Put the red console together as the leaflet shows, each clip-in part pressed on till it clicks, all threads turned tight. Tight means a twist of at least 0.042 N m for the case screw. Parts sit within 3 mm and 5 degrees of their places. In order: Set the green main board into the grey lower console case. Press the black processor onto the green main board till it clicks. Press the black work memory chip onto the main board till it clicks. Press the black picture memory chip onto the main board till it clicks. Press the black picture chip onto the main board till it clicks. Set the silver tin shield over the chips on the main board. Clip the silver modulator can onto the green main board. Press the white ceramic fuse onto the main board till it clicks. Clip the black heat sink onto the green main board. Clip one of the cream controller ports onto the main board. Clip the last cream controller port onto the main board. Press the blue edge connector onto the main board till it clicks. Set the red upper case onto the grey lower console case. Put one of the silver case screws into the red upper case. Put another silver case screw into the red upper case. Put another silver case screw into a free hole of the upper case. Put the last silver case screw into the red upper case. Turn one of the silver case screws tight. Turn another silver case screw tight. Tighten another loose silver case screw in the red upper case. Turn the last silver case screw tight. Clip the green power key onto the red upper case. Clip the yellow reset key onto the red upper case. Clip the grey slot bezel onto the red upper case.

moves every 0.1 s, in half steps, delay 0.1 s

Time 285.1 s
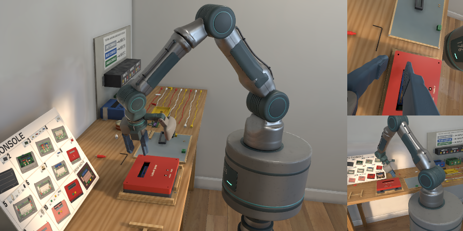C520 R478645543518590540596493472041e534524544

R512508594530518483500
R510508593530518483500
R510508593530518483500
R510506593530518483500
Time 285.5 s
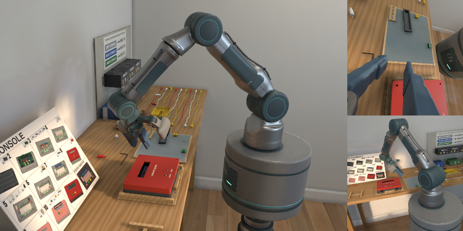C520 R480646562535577554590489458041e525532548

R511506591530516483500
R509506590529516485500
R509506590529516485500
R509506590528516482500
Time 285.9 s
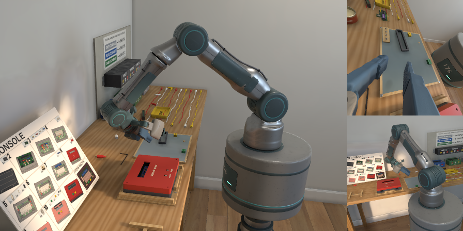C520 R481648581550560562582489444041e515542553

R510506588528516482500
R510506588529516485500
R511504586529518485500
R509504586530516483500
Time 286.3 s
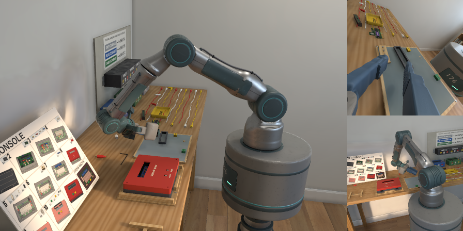C520 R482650600565540565573492432041e506554563

R508508583527516484500
R508512574525514485500
R508518554518510489500
R505522531512504492500
